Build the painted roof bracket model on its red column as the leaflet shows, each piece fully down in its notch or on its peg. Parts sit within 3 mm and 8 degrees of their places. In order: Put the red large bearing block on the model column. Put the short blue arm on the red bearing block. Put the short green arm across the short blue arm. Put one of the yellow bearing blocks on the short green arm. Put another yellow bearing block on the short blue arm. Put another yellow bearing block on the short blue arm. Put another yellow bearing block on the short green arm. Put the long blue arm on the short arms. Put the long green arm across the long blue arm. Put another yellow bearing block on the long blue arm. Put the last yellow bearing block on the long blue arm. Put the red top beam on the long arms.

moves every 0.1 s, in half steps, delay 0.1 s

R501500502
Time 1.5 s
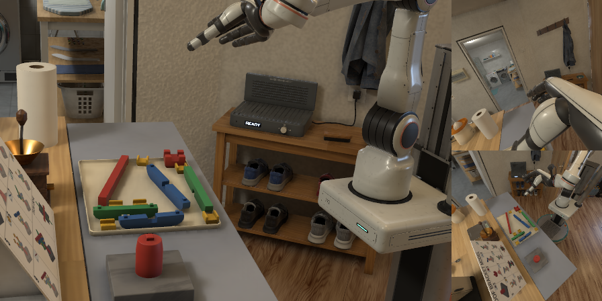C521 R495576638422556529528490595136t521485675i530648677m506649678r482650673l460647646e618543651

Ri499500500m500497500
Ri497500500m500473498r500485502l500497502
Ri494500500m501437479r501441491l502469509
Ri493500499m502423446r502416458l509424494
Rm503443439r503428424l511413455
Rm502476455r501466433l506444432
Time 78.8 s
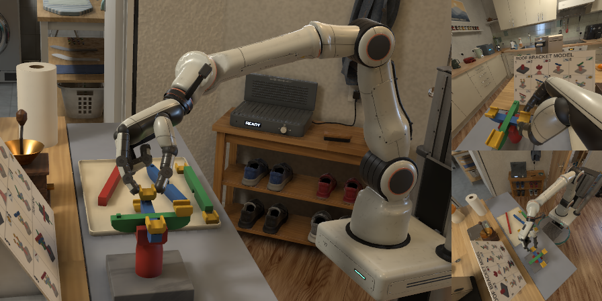C521 R472633541515573434403498475013t521543676i521591678m509564589r485561579l469560572e589573628

R500506503500496500500
R500504503
hold
hold
Rt500504499i501495499
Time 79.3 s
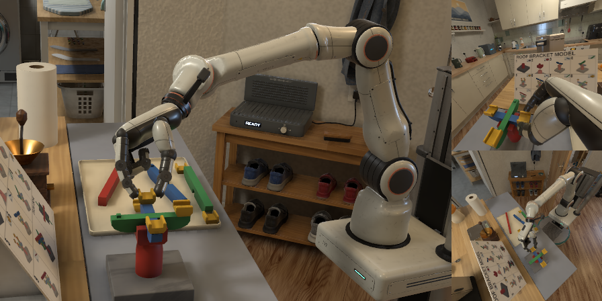C521 R472634541517573434404498473013t521543676i521591678m509564589r485561579l469560572e588573628

R501498502501500502500t501500500i500499500
Rt500499500i500501500
Rt500498500i500502500
Rt500498500i500502500
Rt500497500i500503500
Rt500493500i500506500m500498504r500498505l501497503
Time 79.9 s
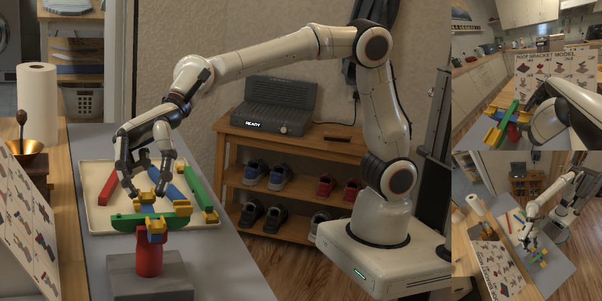C521 R472634541516574435404497473017t521540676i522593678m509564589r485561579l469560572e588573628

R503494500i500506500m500496506l500498503
R501480502t500495500m499499512r500497510l500498506
R502462506m499500509r500499506l501499504
R505452527499500498500m500501508r500500505l502497505
R506454553m500500503r500500503l502498505
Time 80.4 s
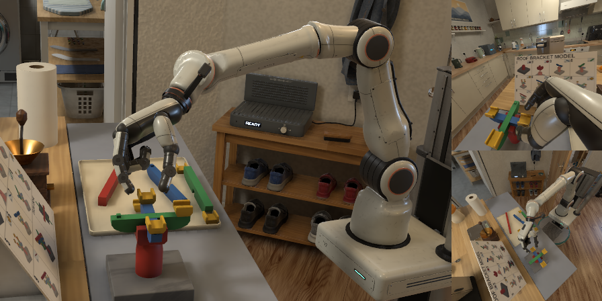C521 R472629542516574435404497473026t521533676i522601678m509561601r486558589l469557578e590572629

R507470581m500500503r500500503l501498504
R510488600m500501502r500500503l500500503
R511500607m500501502r500499502
R510504610502500499500l500501502
R512506609r500499501
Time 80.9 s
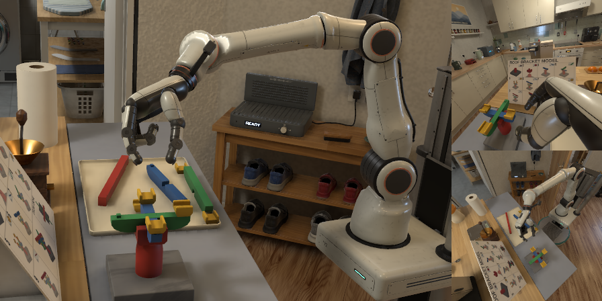C521 R474624566516573434403497474027t521533676i522601678m509562605r486558593l469555584e596570635

R511508607
R510510610
R511512607
R512516609
R512518611502500499500
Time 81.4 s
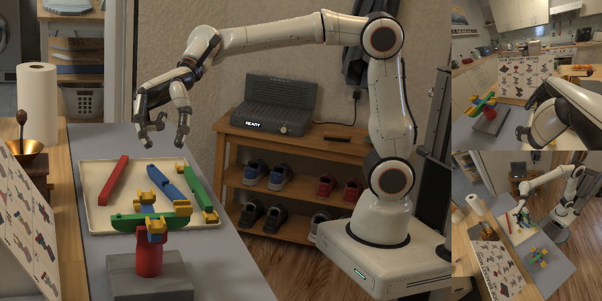C521 R476627595515574434403497474027t521533676i522601678m509562605r486557594l469555585e598570640

R511518607
R509520606
R511524607
R511524607
R511528607503500497500
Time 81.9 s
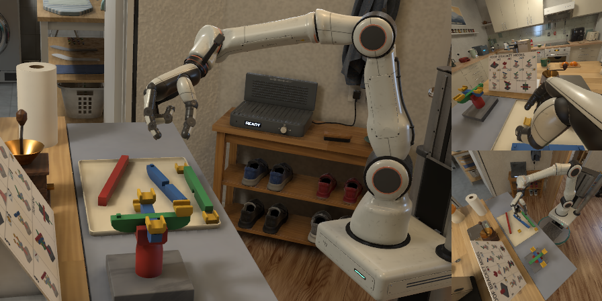C521 R478633624515574435403497475027t521533676i522601678m509562605r486557594l469555585e595571646

R509530603
R511536601
R511540599
R511548599
R509552590
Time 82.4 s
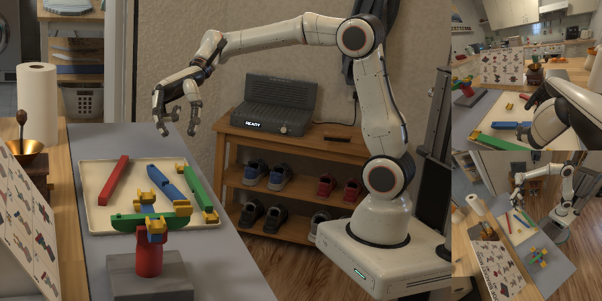C521 R481641649515575435403499476027t521533676i522601678m509562605r486557594l469555585e589574653

R509564574
R507570554
R504560529
R503546510
R503522500
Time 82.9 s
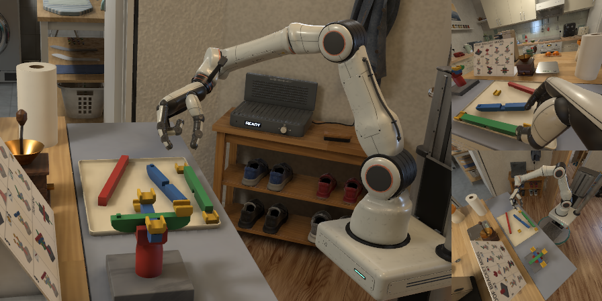C521 R482657667516574435403499475027t521533676i522601678m509562605r486557594l469555585e581580664

hold
R502498499
hold
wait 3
R502500496
R500500494
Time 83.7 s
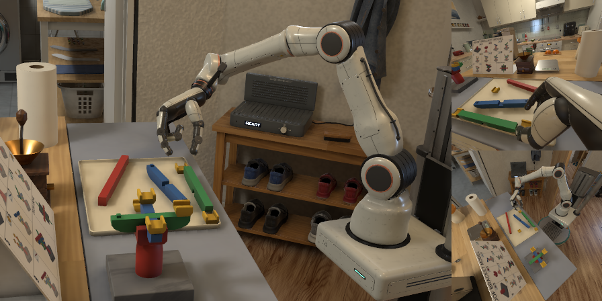C521 R482661668516575436403499475027t521533676i522601678m509562605r486557594l469555585e581580664

hold
R502498499
hold
R503500500
R503510500
R502522499
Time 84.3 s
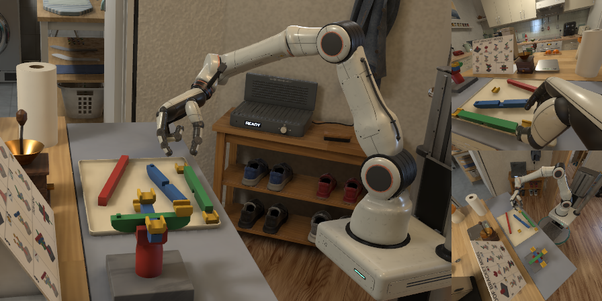C521 R482661667516575436403499475027t521533676i522601678m509562605r486557594l469555585e581580664

R502526499
R502524499
R502518499
R500514497
R492506497
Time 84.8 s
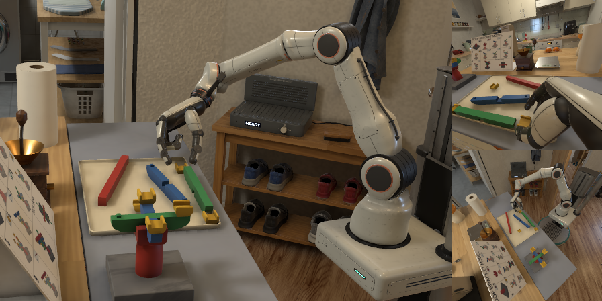C521 R482668667516575436403499475027t521533676i522601678m509562605r486557594l469555585e579582665

R485502495
R479498494
R478496493
R478498493
R482498492
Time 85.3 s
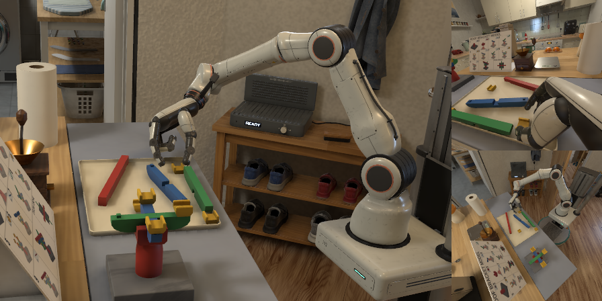C521 R477668666516575436403499475027t521533676i522601678m509562605r486557594l469555585e576583666

R499496493
R516496494
R517496496501502502500
R509496498
hold
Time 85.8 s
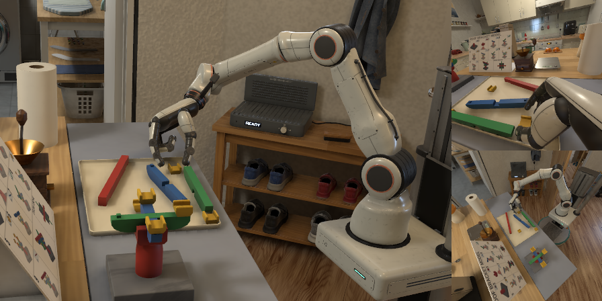C521 R477668665515575436403499476027t521533676i522601678m509562605r486557594l469555585e577582665

hold
R504500499500494500500i500499500
R507502499500488500500t500504499i500495499m500500499r500500498l501500498
R507506499t500500501i500499500m500500501r501500500l501500500
R504508499500496500500t500504500i500496500m500500499r500500499l501500499
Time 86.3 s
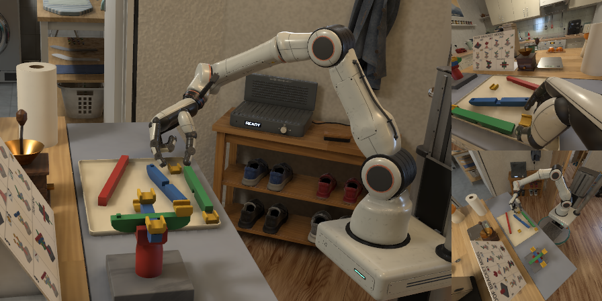C521 R478669665519575437404499471024t521535676i522598678m509562604r486557593l470555584e575584666

R503510497t500506499i500494499m500500496r500501496l500501497
R502512499t500501500i500499500m500500501r499500500l500500501
R502508499t500498500i500502500r500500502
Rt500496501r500500503l500500502
Rr500500501l500500501
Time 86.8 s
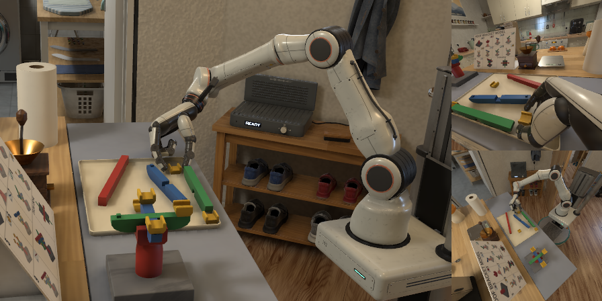C521 R478671665519575437405499470023t521536676i522598678m509561605r486557593l470555585e574585667

Ri499500500
Rt500503500i499499500
Rt500509500i499493500
Rt500511500i500489500
Rt500501500i500499500
Rt500504499i501496499m500500498r500500498l501500498
Rt500508498i501493498m500499495r500500496l501501496
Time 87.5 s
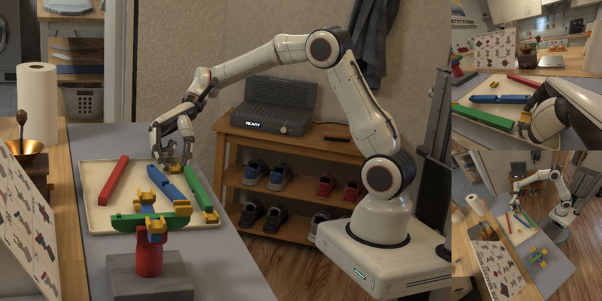C521 R478671665519575437405499470014t521542677i521593678m509562606r486557594l469555585e574585666

Rt501511498i501490498r500500496
Rm500500495r500500496l501501496
Ri501491498m500500495r500500496l501501496
Rr500501496
Rm500500496r500501496l500501497
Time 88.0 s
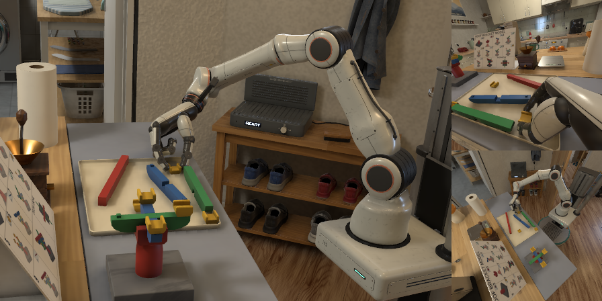C521 R478671665519575437405499470012t521543677i522592678m509561598r486557587l470557579e574585666

R502496499m500500496r500501496l500501497
R502480499
R502462499m500500496r500501496l500501497
R502438499
R502418499m500501497r499501497l500501497
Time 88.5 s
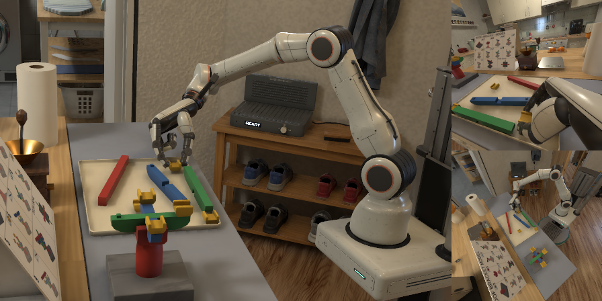C521 R478666665519575437405499470012t521543677i522592678m510561592r486558582l469559574e576583665

R500400500
R502396496m500502498r499502499
R500400479499502498500
R498410454499506498500
R497426429500514500500
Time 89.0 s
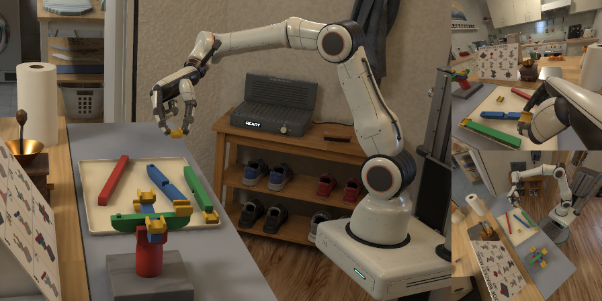C521 R478642663519575437404499471013t521543677i522592678m510563589r485560580l469559572e581579661

R498440412500522500500
R500454405500528500500
R500462399500532500500
R499468395500536500500
R499472398501538502500
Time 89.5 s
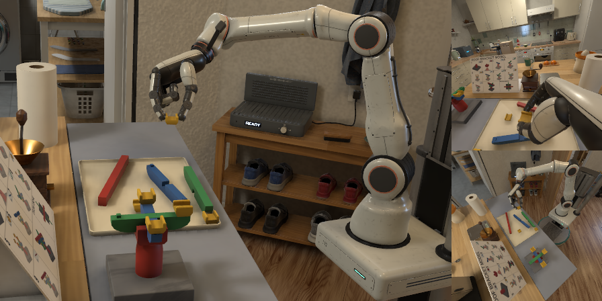C521 R477627640506575434400500491013t521543677i522592678m510564589r485560580l469559572e598570646

R499474395501538502500
R499478401501536502500
R498484412501534502500
R499486422501530502500
R501488431501526502500
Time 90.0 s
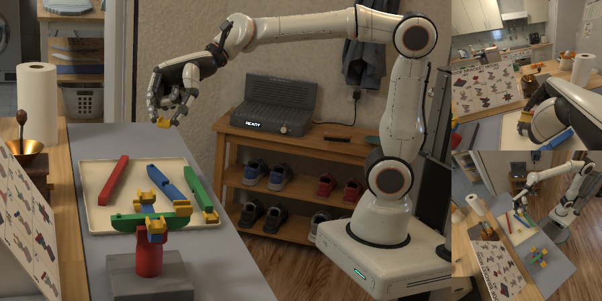C521 R475620611482575436404501527013t521543677i522592678m510564589r485560580l469559572e622568637

R499488438501522502500
R499490440500522503500
R500492445498520501500
R500492445500520500500
R499490443500520500500
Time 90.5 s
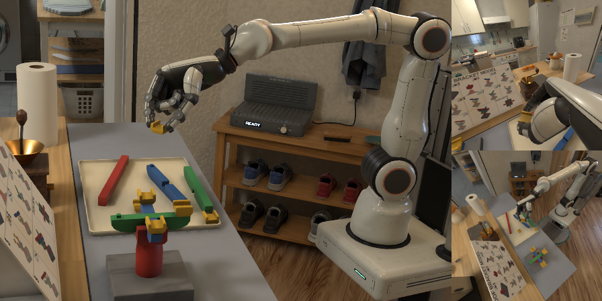C521 R474618595469575441412500547013t521543677i522592678m510564589r485560580l469559572e626568639

R497492442500520500500
R497494442500520500500
R498494433500524500500
R497492426500528500500
R495490415500530500500
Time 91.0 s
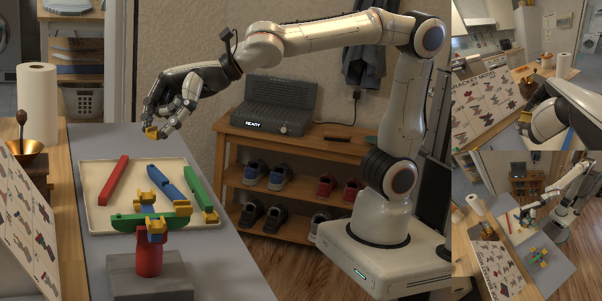C521 R473616580459575448422500562013t521543677i522592678m510564589r485560580l469559572e621568639

R496492406498532501500
R496492395498536501500
R494494389500538500500
R492496393500536500500
R492500402500530500500
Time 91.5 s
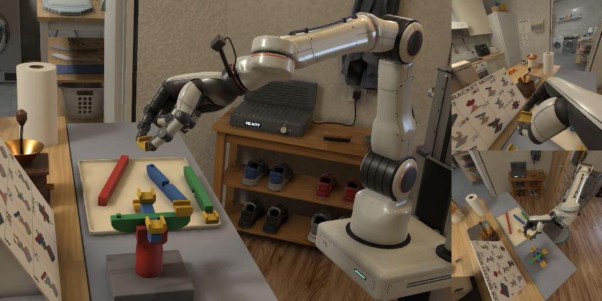C521 R470613552442574466449500586013t521543677i522592678m510564589r485560580l469559572e598572617

R494500410500526500500
R495508417500524500500
R494518423500520500500
R494526429498518501500
R496546446498510501500
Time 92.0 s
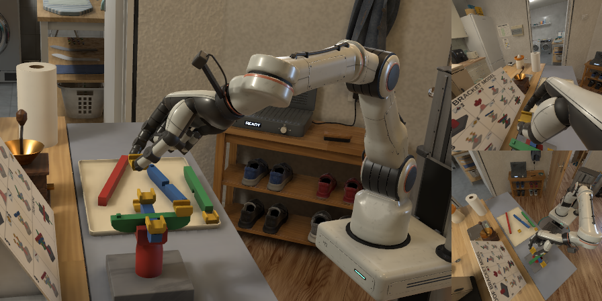C521 R469615529436574481471499596013t521543677i522592678m510564589r485560580l469559572e583589590

R497566466500504500500
R497558487
R500542497
R501522504
R501514504
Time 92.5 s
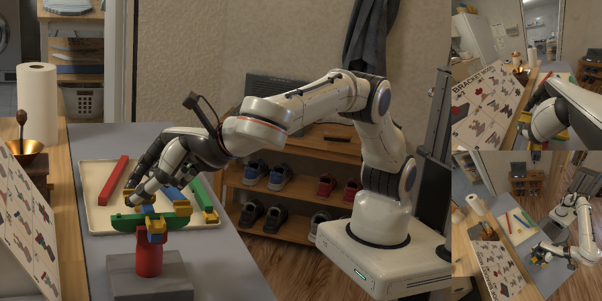C521 R468628522435574483474499597013t521543677i522592678m510564589r485560580l469559572e581593586

hold
hold
hold
hold
R501498504
R501496507
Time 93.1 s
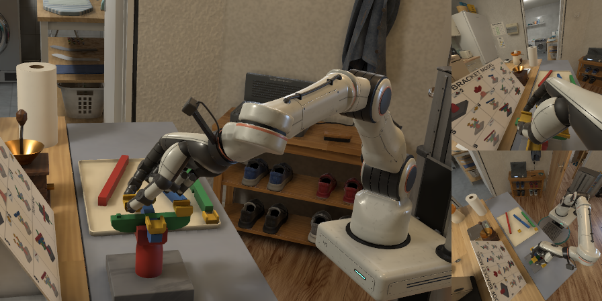C521 R468630522435574483474499597013t521543677i522592678m510564589r485560580l469559572e581593586

R501496507
hold
hold
R490502501499500498500
R477504498
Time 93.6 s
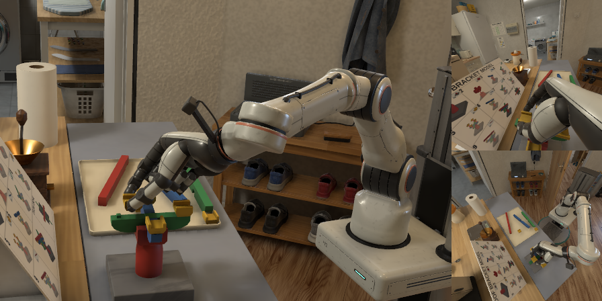C521 R468629522435574483474499597013t521543677i522592678m510564589r485560580l469559572e581594586

R469506498499502498500
R473506497499500498500
R483504499
R496504501500500500500
R501504502
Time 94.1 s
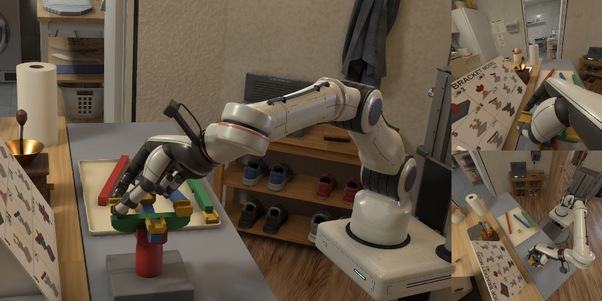C521 R462632521437575483474500597013t521543677i522592678m510564589r485560580l469559572e576599583

R503508503
R503508503
R503506503
hold
hold
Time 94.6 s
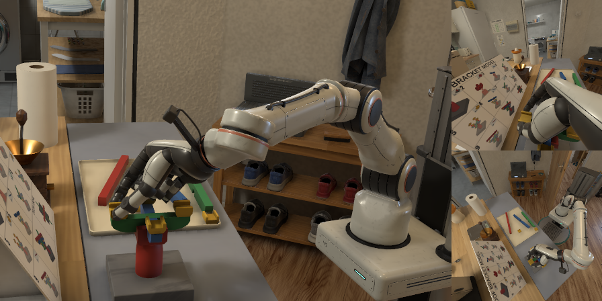C521 R462634521436575483474500597013t522543677i522592678m510564589r485560580l469559572e577599583

hold
Rt500507498i501493498
R501498504499500498500t500502499i500498499
Rt500499500i500501500
Rt500499500i500501500
Rt500498500i500502500
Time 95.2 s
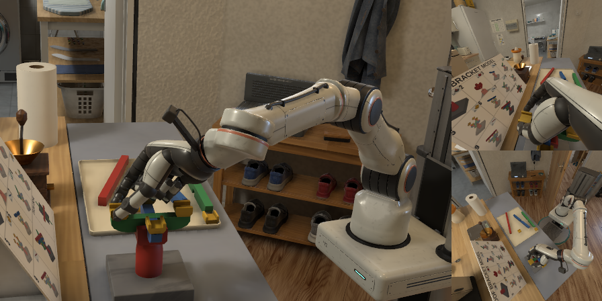C521 R462634521437576483474501597016t522542677i521593678m510564589r485560580l469559572e576599583

Rt500498500i500502500
Rt500493500i500506500m500499502r500499502l500499502
R500496503t500493500m500499508r500498506
R501480502i500503500m499499508r500498505l501497507
R501462504m499500509r500498509l501498505
R502440514m499500504l501498508
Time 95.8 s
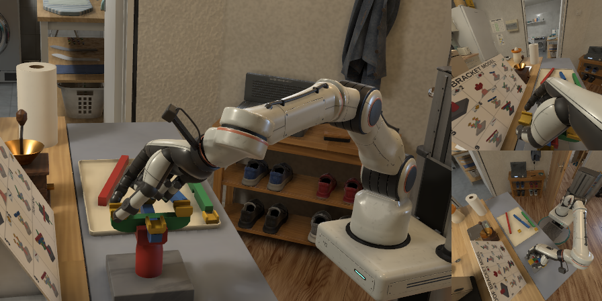C521 R462631521437576483474501597025t521534677i521599678m509562597r486558585l469557577e576599583

R502432527501496502500m500500503r500499506
R503446543500490500500m500500503l501499505
R506472556499484498500r500500503
R507486560499482498500m500500503
R508490567502476499500m500500503
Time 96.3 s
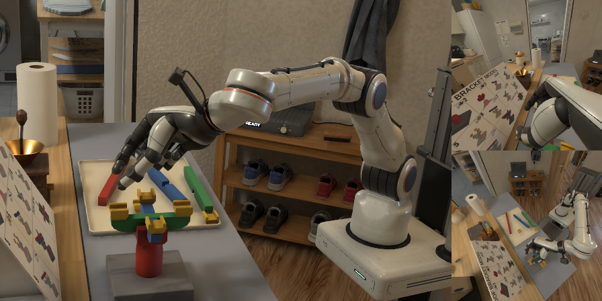C521 R462620531439576477466501594025t521534676i522599678m509562602r486557593l470555584e583585596

R507496576502470496500m500500503
R508500583502466496500
R509502584502466496500
R508504583502466496500
R508506583502464496500
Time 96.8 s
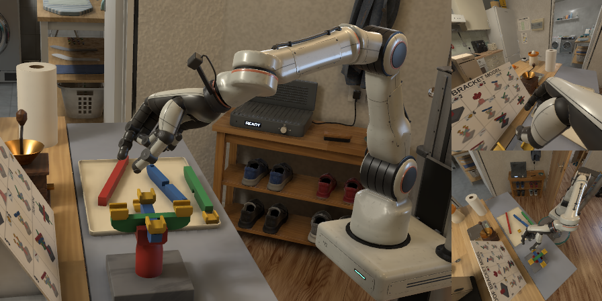C521 R464620550450578462440500580025t521534676i522599678m509562605r486557594l470555584e598571621

R507506581502464496500
R507506581502464496500
R506508577503466497500
R506508574502468499500
R505508570502468499500
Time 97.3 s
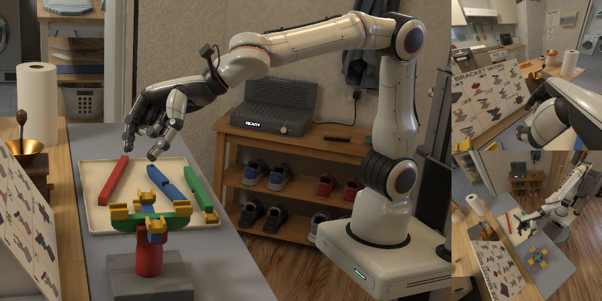C521 R467623568465580451419501558025t521534676i522599678m509562605r486557594l470555584e608568632

R502506564503470500500
R501506560503474500500
R503510558502474499500
R504510557502474499500
R503512558503474500500
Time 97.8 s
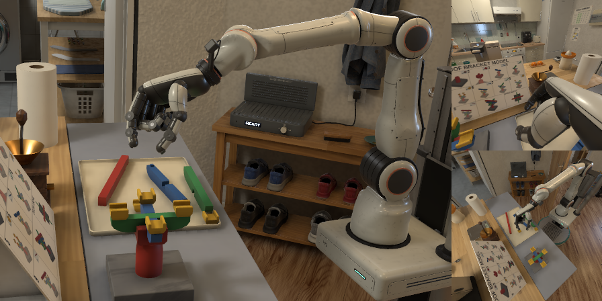C521 R468625584481581445406500534025t521534676i522599678m509562605r486557594l470555584e613568636

R503512558503472500500
R504514560502470499500
R504518566503468500500
R505520570503466500500
R505524573503464500500
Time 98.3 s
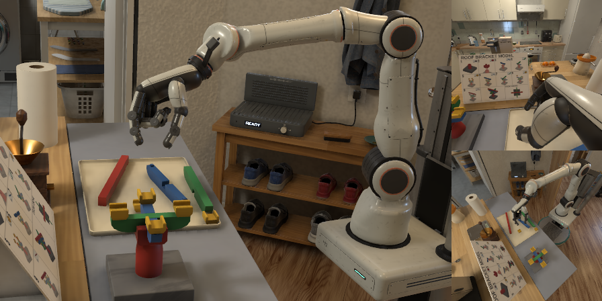C521 R470630602498583444400499503025t521534676i522599678m509562605r486557594l470555584e605569638

R504526575503462500500
R506532577503464500500
R507538579503464500500
R508546577503464500500
R507558579503466500500
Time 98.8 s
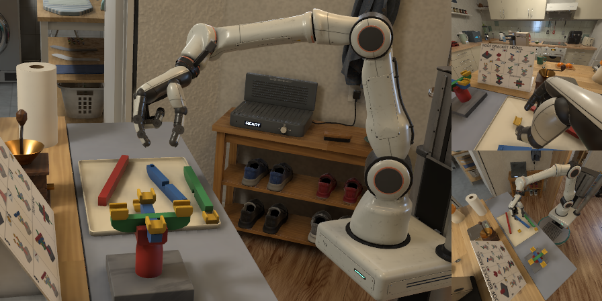C521 R472639623514585449405498470025t521534676i522599678m509562605r486557594l470555584e589573645

R506570569502474499500
R508576552502486499500
R508568530502494499500
R505552512
R503532503
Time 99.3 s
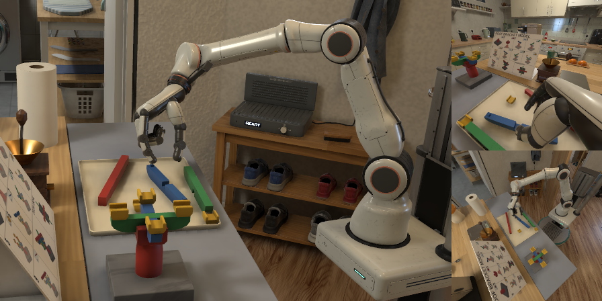C521 R473655637522585453411499455025t521534676i522599678m509562605r486557594l470555584e580577651

R503512500
hold
hold
hold
R502498499
hold
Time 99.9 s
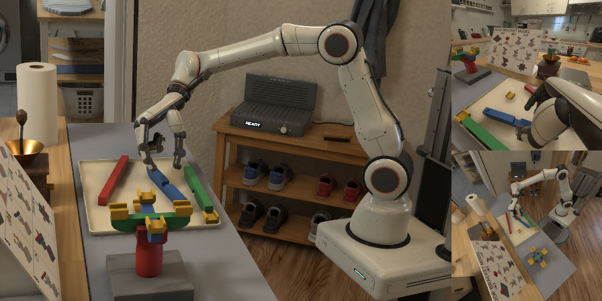C521 R473660637523585453411499455025t521534676i522599678m509562605r486557594l470555584e578578652

R502498496
hold
R503498497
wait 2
R502514499t500502500i500499500
R502530499
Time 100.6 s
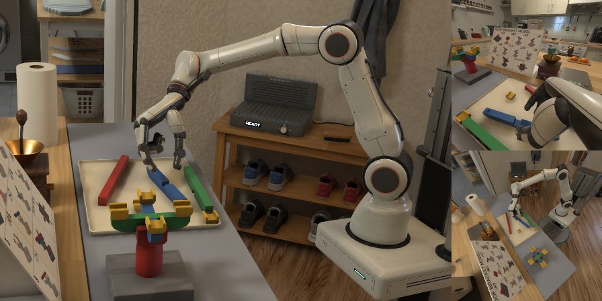C521 R473660637523586453411499455025t521534676i522599678m509562605r486557594l470555584e578578652

R502536499t500506499i500495499m500500498r500501498l501501498
R503530500t500499500i500501500m500500501r500501500l501500500
R503524500t500503500i500497500m500501500r500500499
R503516500500500500500t500499501i500501501m500500502r500500501l500500501
R502508499t500501500i500499500
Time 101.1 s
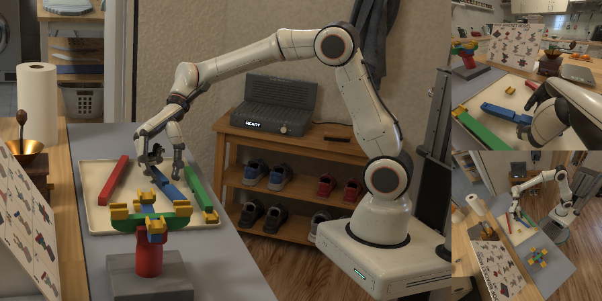C521 R473668637523585453411499455021t521537676i522598678m509562605r486557593l470555584e576580653

R502502499t500505499i500495499m500500498r500500498l500501498
Rt500499500i499499500m500501500r500500501l500500501
Rm500500501r500500501l500500501
Rt500500501i500500501
Rt500508500i500493500
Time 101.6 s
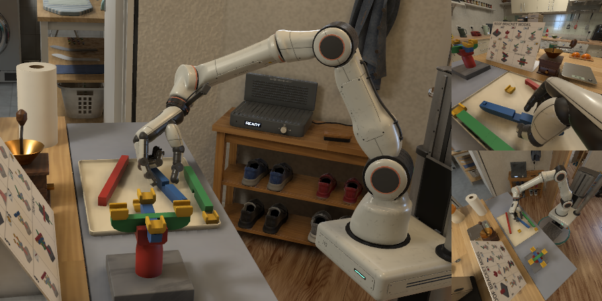C521 R473669637523585453411499455020t521538676i521596678m509562605r486557594l469556585e576580653

Rt500512500i501487500
Rt500512500i501487500
Rt500504500i501494500
Rt501506498i501494498m500500498r500500498l501500499
Rt501514495i502486494m500500495r500500496l501500496
